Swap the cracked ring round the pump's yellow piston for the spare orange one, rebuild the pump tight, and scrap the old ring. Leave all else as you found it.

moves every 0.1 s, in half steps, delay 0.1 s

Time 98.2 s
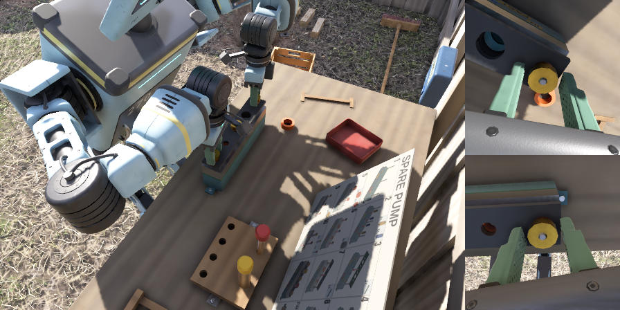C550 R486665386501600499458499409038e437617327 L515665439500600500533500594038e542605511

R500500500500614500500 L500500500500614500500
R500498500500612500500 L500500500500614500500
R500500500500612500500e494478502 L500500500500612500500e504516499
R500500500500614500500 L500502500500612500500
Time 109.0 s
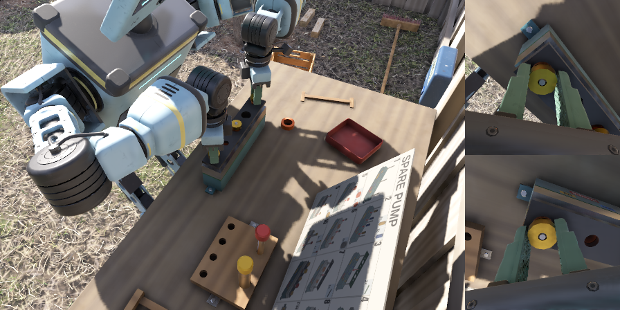C550 R486665386500600499484501599027e434607329 L515666439500600500525500403027e545616510

R500498500500386500500 L499498498500386500500
R500498500500386500500 L499498498500386500500e494480502
R500498500500386500500e505520496 L499498498500386500500
R500498500500388500500e502506499 L499498498500388500500
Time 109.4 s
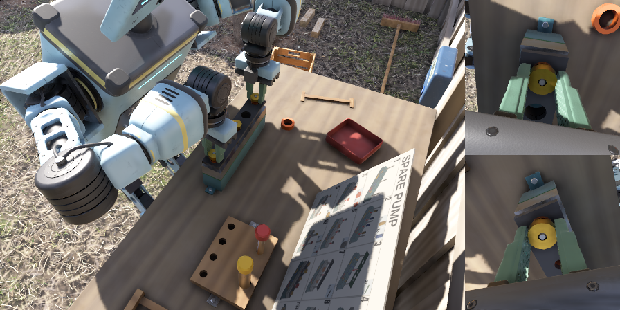C550 R486665386501600499416501554027e436612328 L515665440500600500589500454027e544612511

R500498500500390500500e499500498 L499498498500390500500
R500498500500390500500 L500498497500390500500
R500498500500388500500 L500498497500388500500e492478499
R500498500500386500500 L500498497502386499500
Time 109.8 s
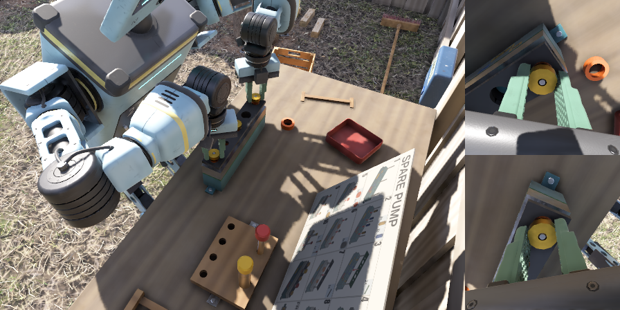C550 R486665386501600499403500475027e436614328 L515665440500600500594500533027e543608511

R500498500500386500500e504514499 L500498497502386499500
R500498500500386500500 L502498499500386500500
R500498500500386500500 L502498499500386500500e490474503
R500498500500386500500 L502498499502386499500
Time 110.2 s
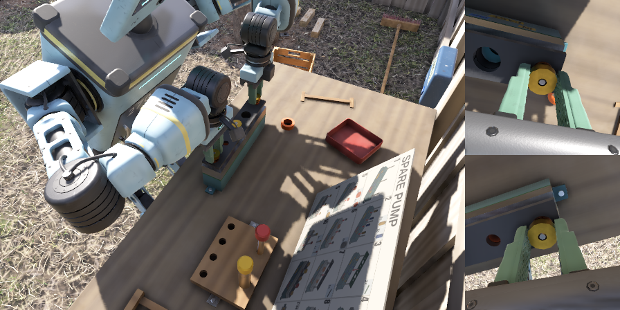C550 R486665386501600499454500411027e437618327 L515665439500600500538500592027e541604511

R500496500500386500500e506514501 L502498499502386499500
R500496500500386500500 L503498500502386499500
R500496500500392500500 L503498500502392499500
R500496500500428500500 L501498502502428499500
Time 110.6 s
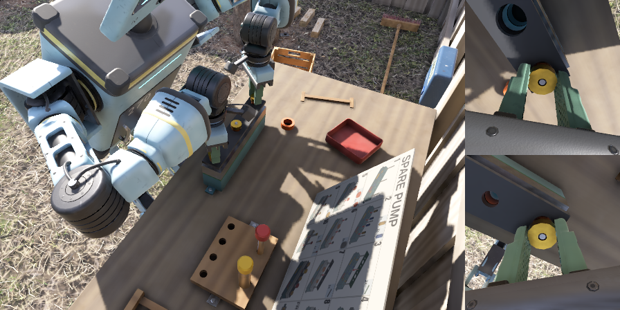C550 R486665386501600499535499406027e438622327 L515665439500600500457500590027e539599511

R500496500500472500500
L501498502502494499500
hold
hold
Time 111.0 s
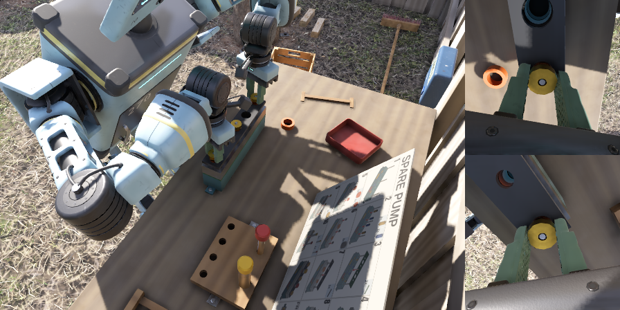C550 R486665386501600499563499422027e439624327 L515665439500600499431500572027e538597511

R500496500500500500511 L501498502502502499511
hold
hold
hold
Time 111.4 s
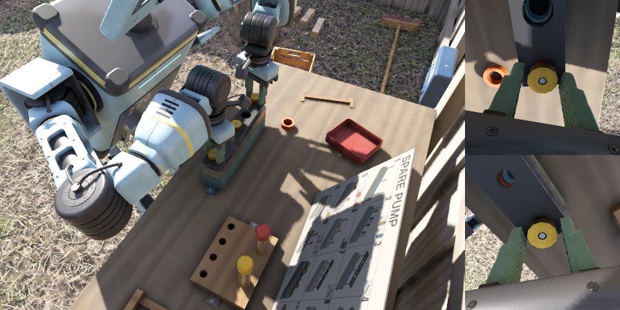C550 R486664386501600499563499422038e439624327 L515665439500600500431500572038e538597511

R500502500500506500500e497490500 L500500500500504500500
R500502500500542500500 L500500500500542500500e500504497
R498500501500586500500 L500500500500586500500
R498500501501608502500 L500500500501608502500
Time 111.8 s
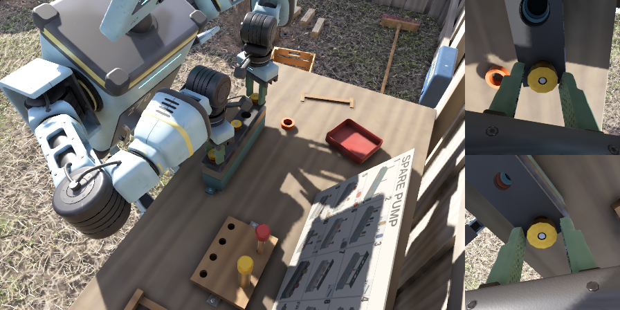C550 R486665386501600499552499415038e438622327 L515665439500600500440500580038e538597511

R500500500500612500500e496482501 L500500500501612502500e510520500
R502500499500614500500 L500500500498614501500
R500500500500614500500 L500500500498614501500
R500500500500614500500e496480501 L500502500500614500500e509522498
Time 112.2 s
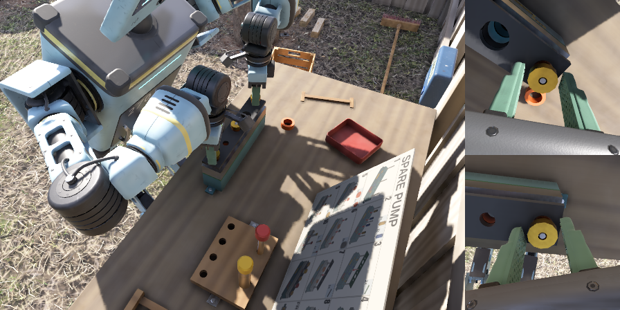C550 R486665386501600499474499403038e437619327 L515665439500600500517500599038e541602511

R500502500500614500500 L500502500500614500500
R500500500500614500500 L500500500500614500500
R500500500500614500500e494480502 L500500500500614500500e507518500
R501500502500612500500 L500500500498612501500
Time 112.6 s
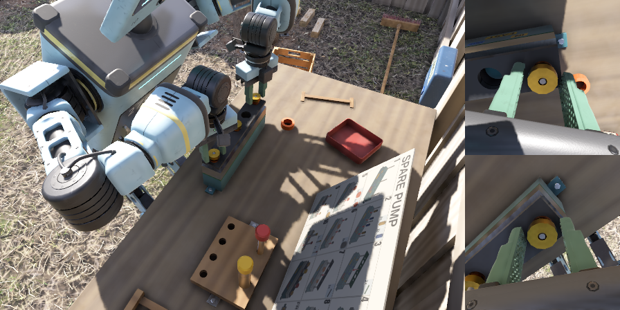C550 R485665386500600499411500455038e437615327 L515665439500600500585500553038e543607511

R500500500500612500500 L500500500498612501500
R500500500500614500500e492478503 L500500500500614500500e506518495
R500500500500614500500 L500500500500614500500
R500500500500614500500 L499500498500614500500e505514496
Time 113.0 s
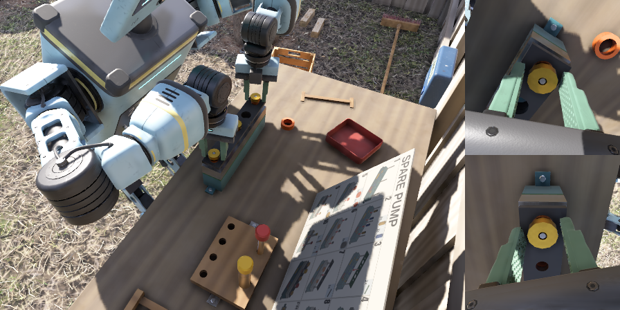C550 R486665386500600499407501536038e436611328 L515665439500600500596500473038e544611511

R500502500500614500500 L500502500500614500500
R500500500499614498500e492474506 L500500500500614500500
R500500500500612500500 L500500500500614500500e503514498
R500498500500614500500 L500500500500614500500
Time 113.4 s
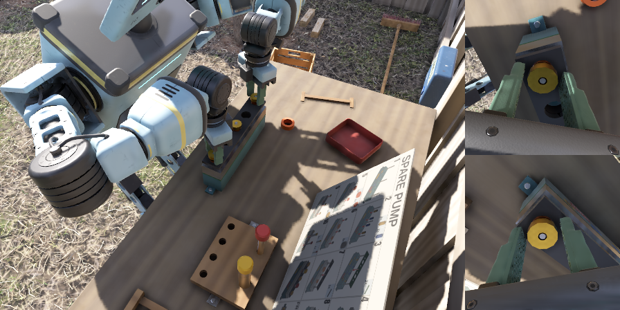C550 R486665386500600499464501593038e434606329 L515665439500600500544500410038e545615510

R500500500500614500500 L500500500500614500500
R500502500500614500500e494474509 L500502500501612502500e502516496
R500500500500614500500 L500502500500612500500
R500500500500614500500 L500500500500614500500
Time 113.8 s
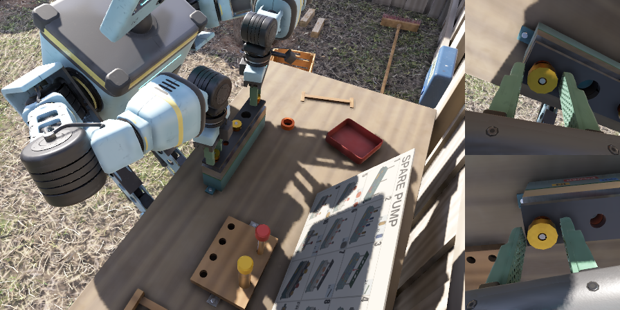C550 R486665386501600499545500589038e433601331 L515665439500600500463500407038e546619509

R500500500500612500500e494472512 L500500500500614500500e502514496
R500500500500612500500 L502500499500614500500
R500500500500608500500 L500500500500608500500
R500500500500572500500 L500500500500572500500
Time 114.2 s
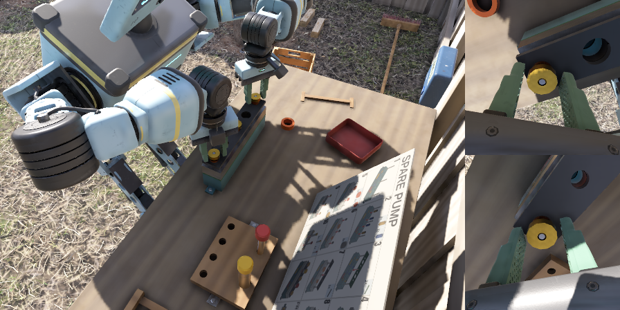C550 R486665386501600499596499526038e432595333 L515665439500600500406500465038e546622509

R500500500500528500500 L500500500500528500500
hold
R500500500500500500500
L500500500500500500500
hold
R502500499500500500462 L500500500500500500462
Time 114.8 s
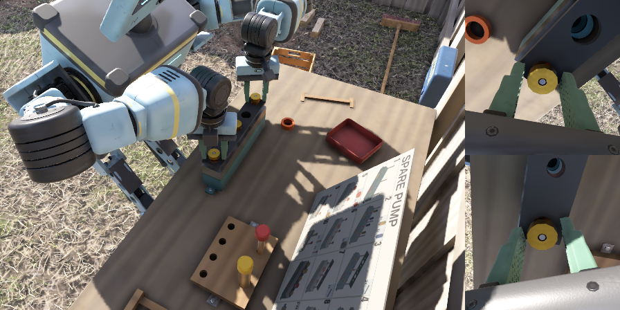C550 R486665386501600499600499494038e431593334 L515665439500600500400500497038e547624508

hold
R500500500
hold
R500500500500494500500 L500500500500494500500
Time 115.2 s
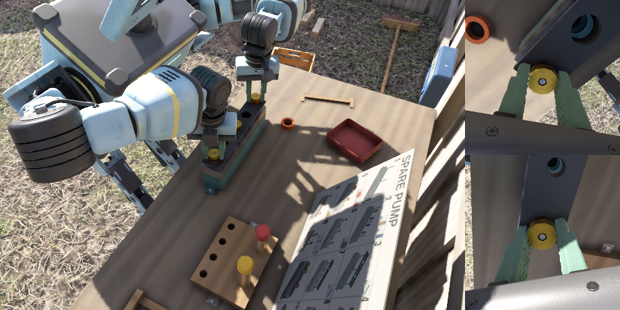C550 R486665386501600499600499494027e431593334 L515665439500600500400500497027e547624508

R500500500500458500500e500506497 L500500500500458500500e498488501
R500500500500414500500 L500500500500416500500
R500500500500392500500 L500500500500392500500e496480505
R500498500500388500500 L500500500500386500500
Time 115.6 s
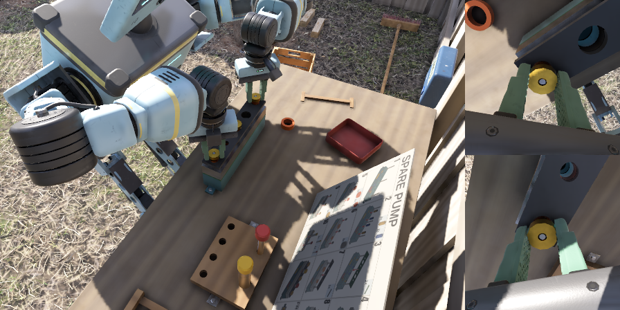C550 R486665386501600499597500525026e432595333 L515665439500600500406500467027e546622508

R500498500500386500500 L500500500500386500500
R500498500500386500500e506524491 L500500500500386500500e494482502
R500498500500386500500 L500500500500386500500
R500498500500386500500 L500500500500386500500
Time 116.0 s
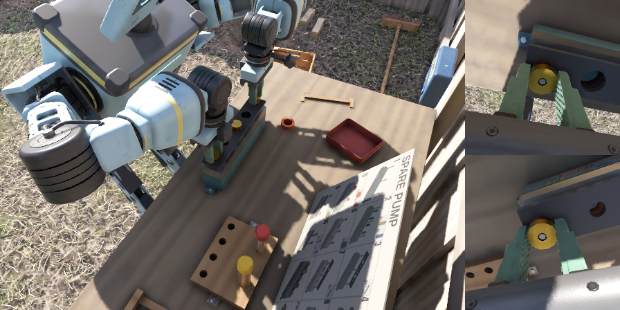C550 R486665386501600499546501589026e433601331 L515665439500600500462500408027e546619509

R500498500500386500500e505520494 L500500500500386500500e494480502
R500498500500386500500 L500500500500386500500
R500498500500386500500 L500500500500386500500
R500498500500386500500e504520495 L500500500500386500500e496482501
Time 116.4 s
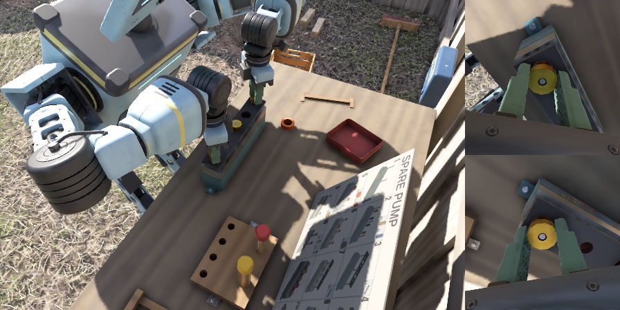C550 R486665386501600499465501594026e434606329 L515665439500600500543500410027e545615510

R500498500500386500500 L500500500500386500500
R500498500500388500500 L500498500500386500500
R500498500500386500500e505518496 L500498500500386500500e492478503
R500496500500386500500 L500498500500386500500
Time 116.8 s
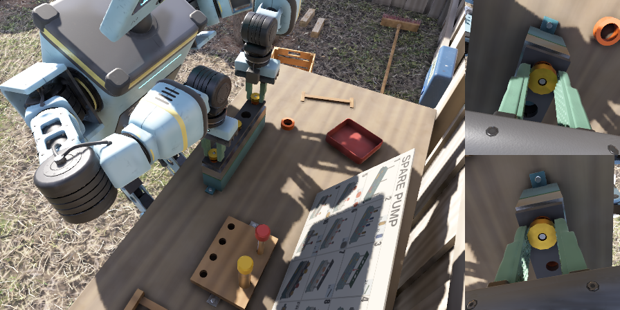C550 R486665386501600499407501537026e436611328 L515665439500600500596500472027e544612511

R502496499500386500500 L500498500502386499500
R502496499500386500500e503516498 L500498500502386499500e493476500
R502496499500386500500 L500498500500386500500
R502496499500386500500 L500498500500388500500
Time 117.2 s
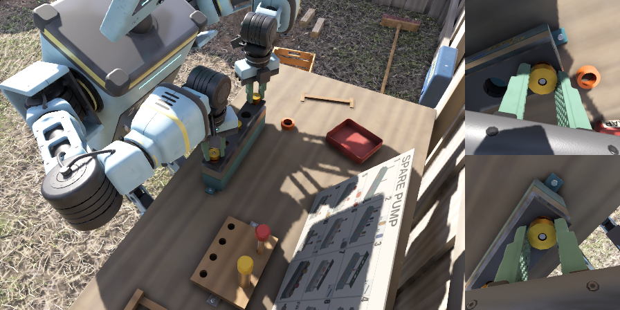C550 R486665386501600499410500456026e436616327 L515665439500600500585500552027e542607511

R502496499500386500500e504514499 L500498500500388500500e490476500
R502496499500386500500 L500498500500386500500
R502496499500388500500 L500498500502386499500
R502496499500388500500e506514501 L500498500502386499500e489474499
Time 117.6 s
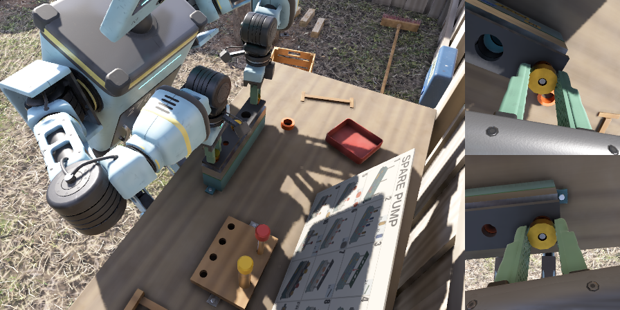C550 R486665386501600499473499404026e437619327 L515665439500600500519500598027e541602511

R502496499500386500500 L500498500500386500500
R500498500500390500500 L500498500500392500500
R501500502500428500500e503506500 L500500500500428500500
R500500500500472500500
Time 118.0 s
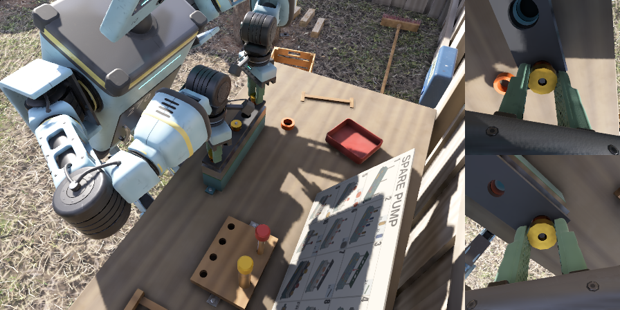C550 R486664386501600499552499415026e438623327 L515665439500600500441500580027e538598511

L500500500500494500500
R500500500
hold
R500498500 L500498500500502500500
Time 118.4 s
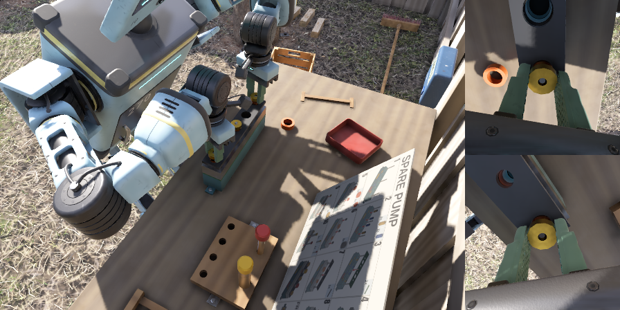C550 R486664386501600499562499422026e438623327 L515665439500600500430500572027e538597511

R500488500500504500500 L500486500500506500500
R500474500500510500500 L501472502500510500500
R496466495500518500500 L502464509500516500500
R489466486500522500500 L503466520500522500500e502512526
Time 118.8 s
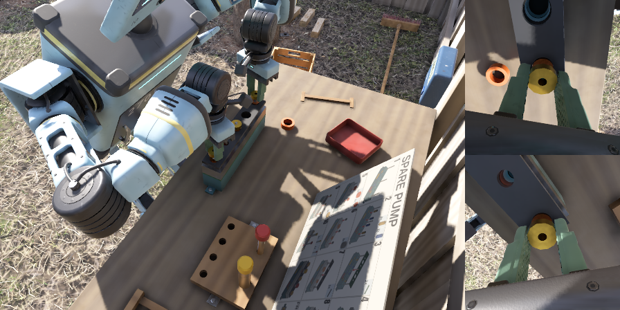C550 R486662386501600499560499420026e438622327 L515662439500600500433500575027e538596512

R477486470500528500500 L512484541500528500500e508534544
R465512454498532501500 L517510562500532500500e511556564
R455534441498534501500 L522528579500534500500e503562583
R450544435500534500500 L524536587500536500500
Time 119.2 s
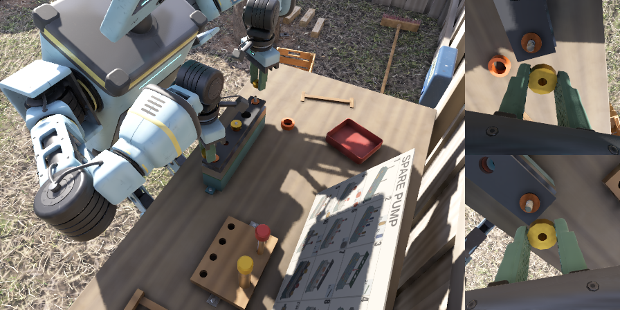C550 R481659380501600499543499410026e431620323 L517659448500600500449500586027e539603522

R448550432500536500500 L521542587502536499500
R447550435501536502500 L520548578502536499500
R456558443500536503500e421530480 L515564556500536500500
R467568457498536501500e441528489 L510578533501534502500
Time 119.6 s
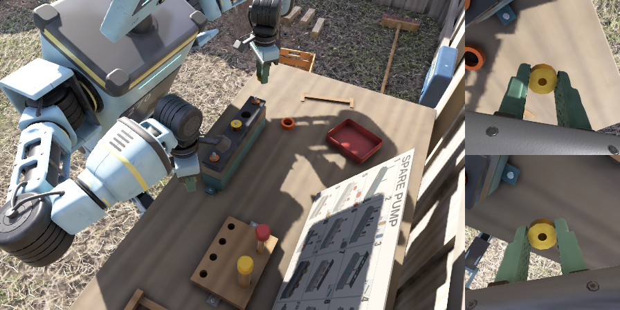C550 R470669366501600499517499402026e413627316 L522668466500600500474500596027e536616541

R482576476498532501500e465530494 L504584515500532500500
R493576490500530500500 L501580504500530500500
R499564498500522500500 L500564500500522500500
R500548500499514498500 L500546497500514500500
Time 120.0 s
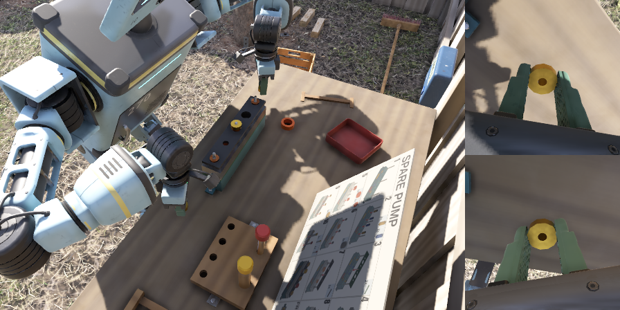C550 R466685360500600499493499400026e404634314 L523685471500600500498500600027e535624546

R500532500499508498500 L500532500499508498500
R500522500 L500522500
R501510502 L500512500
R500504500
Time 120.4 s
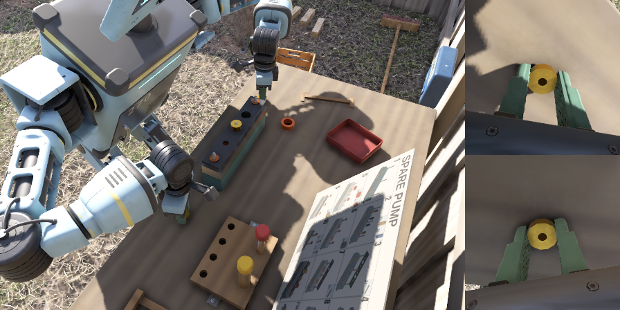C550 R466693360500600499485499401026e404638314 L523693470501600500505500600027e536628546

R500500500
hold
R500500500500500500515 L500500500500500500515
hold
hold
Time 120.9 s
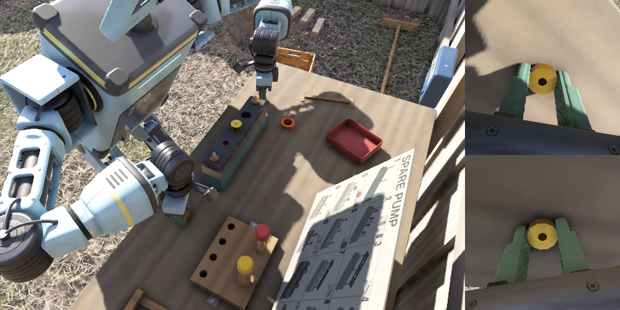C550 R466693360500600499486499401035e404638314 L523694470500600500505500600032e536628545

hold
R500498500501500502524 L500498500
R499490498500504500500 L500486500500504500500
R498478494500510500500 L500470500500510500500
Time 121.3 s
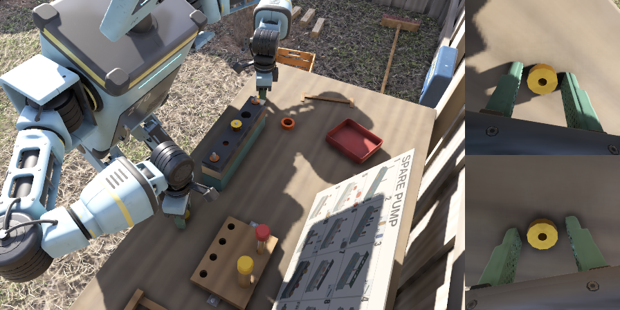C550 R466693360500600499485499401056e404638314 L523694470500600500505500600042e536628545

R496456485500518500500 L500442500500520500500e494474505
R495434481500526500500 L500416500500530500500e491462502
R493422478500532500500e482460499 L500400500500536500500
R492418476500534500500 L500398500503536500504
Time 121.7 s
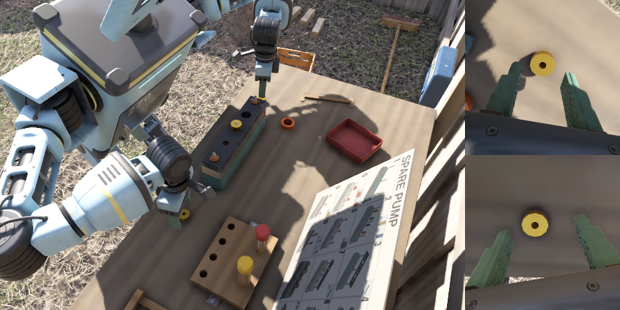C550 R465684357500600499473499404065e402634314 L523682470501600500519500598042e534623546

R493416475500534500500 L497408492503536500500
R493420478500534500500 L493424480501536502500
R495422476500532500500 L482448456500536500500
R493426478500530500500 L472472431500534500500
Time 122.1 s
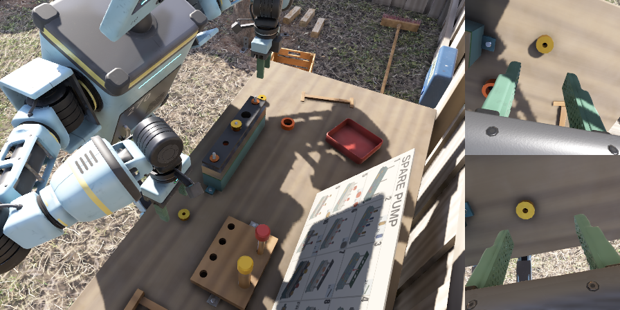C550 R463667352500600499450499414065e398627314 L522662468500600500544500590046e534615544

R494444482500526500500 L465490411500534500500
R497466487500522500500 L463496405500536500500e525464388
R498488491500516500500 L461498404500538500500e516466387
R499502496500514500500 L460496402500538500500e510474384
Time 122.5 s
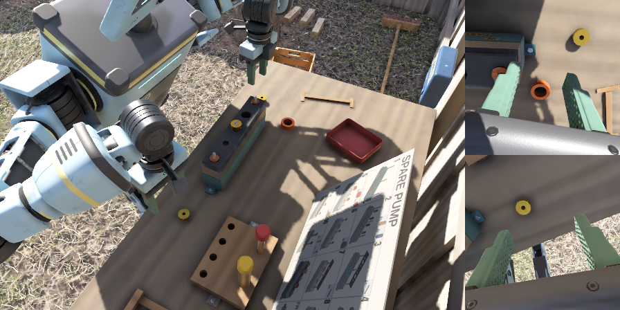C550 R462654349501600499434500425065e396622315 L515658451501600500566499575046e540607523

R499512498498510501500e496496501 L462496401498536501500e502482385
R500514500500512500500 L462496401498536501500e496486390
R500508500500546500500 L463498405498536501500e489492393
R499504498500588500500 L464500410500536500500
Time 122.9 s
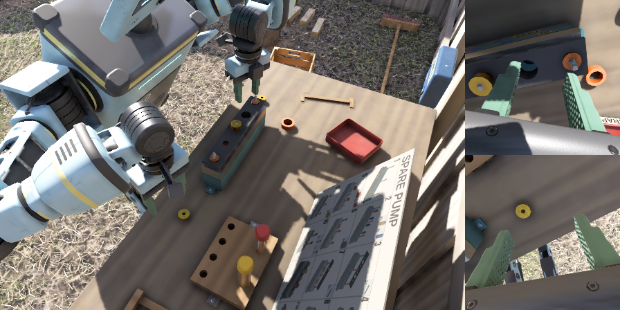C550 R462656348500600499427499432065e396622315 L507657430500600500584499554046e541602499

R500500500500608500500 L471506426500530500500
R500500500500612500500e496492501 L480518450498526501500
R501500502500614500500 L491532474498522501500
R501498502500610500500 L498540491499516498500
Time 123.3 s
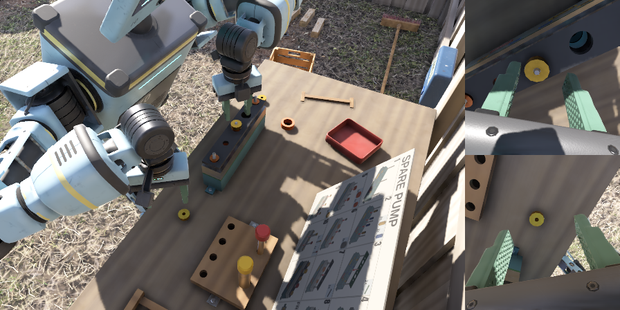C550 R462656348500600499400500497065e395621315 L501659414500600501595500533046e538603481

R500500500500572500500e496494501 L500538500500510500500
L501526502498508501500
R500500500500504500500 L501514502498538501500
L500504500500576500500
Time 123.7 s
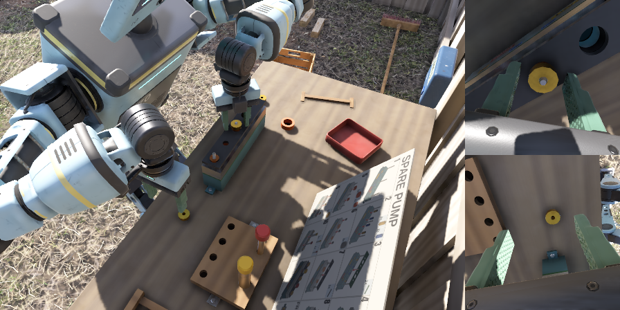C550 R462656348500600499412500548065e395620315 L500666413500600500597500523046e539608479

L500500500500596500500e505518496
L500500500500600500500
L500500500500600500500
L500500500500600500500e504516499
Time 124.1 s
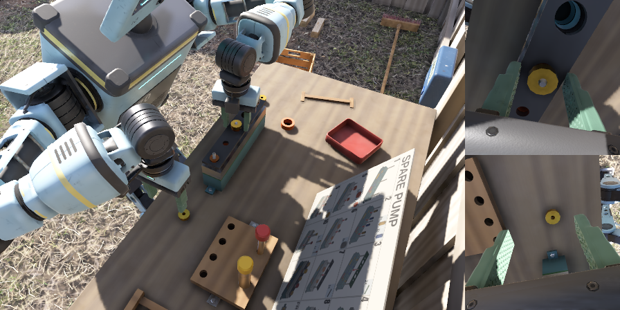C550 R462656348500600499412500548065e395620315 L501667413500600500592500461046e541612478

L500500500500600500500
L500498500500600500500
L499500498501600502500
L500500500501602502500e503516498
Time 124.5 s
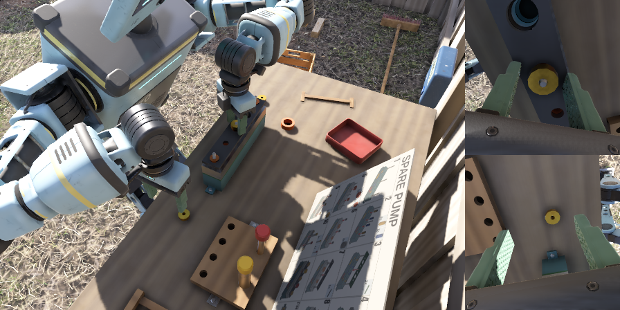C550 R462656348500600499412500548065e395620315 L500667413501600500542500409046e541616478

L500500500500602500500
L500500500500596500500
L500502500500562500500
L500500500500524500500
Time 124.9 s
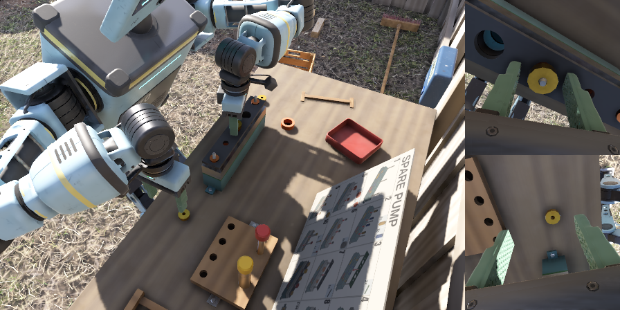C550 R462656348500600499412500548065e395620315 L500667413500600500470500404046e542620477

hold
hold
L500500500500500500492
hold
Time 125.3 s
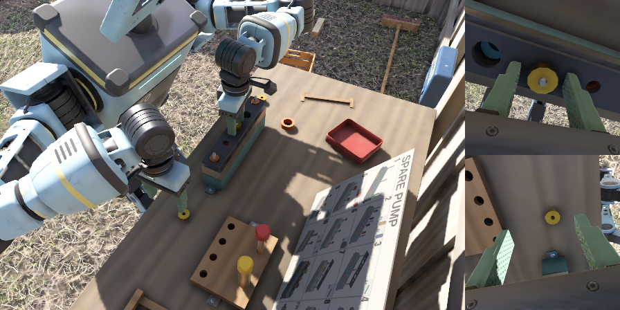C550 R462656348500600499412500548065e395620315 L500667413500600500460500408046e542620477

L502500499
L502500499500500500462
hold
hold
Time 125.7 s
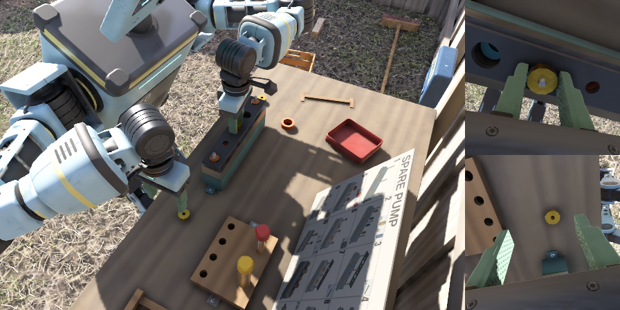C550 R462656348500600499412500548065e395620315 L501667413500600500460500408029e542620477

hold
L500500500500494500500
L500500500500458500500e498484504
L500500500500414500500
L500500500500390500500
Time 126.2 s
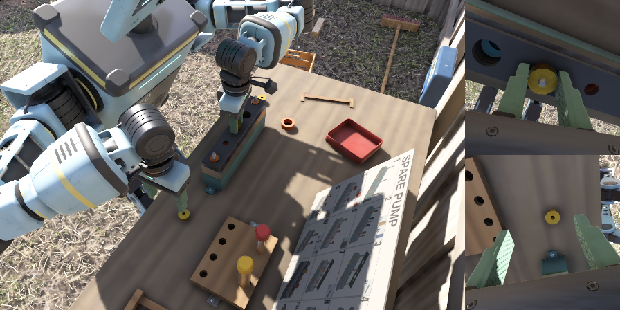C550 R462656348500600499412500548065e395620315 L501667413500600500471500404029e542619477

L500500500500386500500
L500500500499386498500
L500500500499386498500e495476504
L500498500500386500500
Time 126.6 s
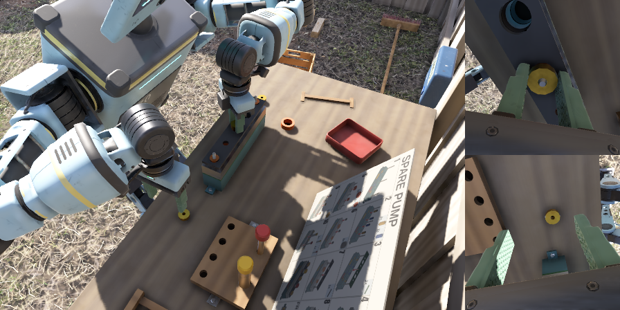C550 R462656348500600499412500548065e395620315 L501666413500600500550500414029e541615478

L500498500500388500500
L500498500499388498500e494474505
L500498500499386498500
L500498500502386499500
